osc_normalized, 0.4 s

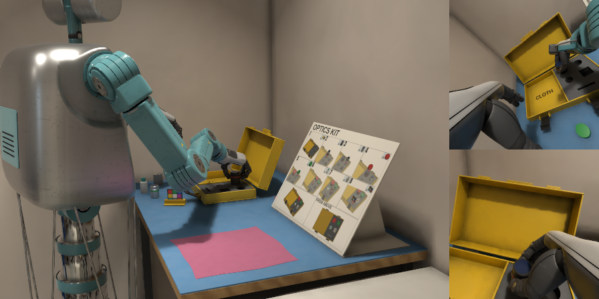R 560 -41 66, 32 45 -83, 86 -50 6, 29, tips 15 25 124, 21 68 125, 4 70 125. L 389 130 184, 0 0 -100, -100 0 0, 96, tips 15 12 123, 21 -106 124, 4 -106 125. Base. Camera -454 -1330 480, 59 78 -19, 79 -61 -3

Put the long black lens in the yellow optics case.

[0.001, -0.001, -0.057, 0.000, 0.000, 0.000, 0.71, 0.000, 0.000, 0.000, 0.000, 0.000, 0.000, -0.001, -0.007, -0.003, 0.000, 0.000, 0.000, 0.000, 0.000, 0.000, -1.00, 0.000, 0.000, 0.000, 0.000, 0.000, 0.000, 0.000, 0.000, 0.000, 0.000, 0.000, 0.000]
